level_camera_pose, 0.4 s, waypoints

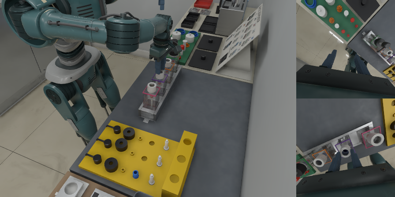R 52 564 798, -1 100 0, -55 -1 -84, 30. L 67 424 1173, 1 100 0, 9 0 -100, 56. Base. Camera 740, 0 68 73, 100 0 0
R513641449499600500445499416030 L517606543501600500509500400056 B500500500

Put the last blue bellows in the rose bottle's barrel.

R509636432500600500443500418034
